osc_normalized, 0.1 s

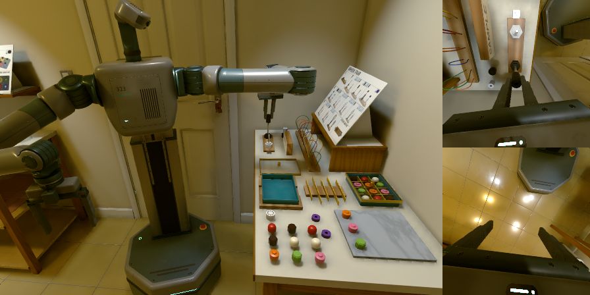R 465 -236 78, 0 0 -100, 0 100 0, 128. L -115 642 144, -19 2 -98, -13 -99 1, 25. Base. Camera 1152 160 635, -88 14 -45, 18 98 -6

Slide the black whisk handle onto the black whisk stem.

[0.000, 0.000, 0.000, 0.000, 0.000, 0.000, -1.00, 0.003, -0.001, -0.025, 0.000, 0.000, 0.000, 1.00, 0.000, 0.000, 0.000]
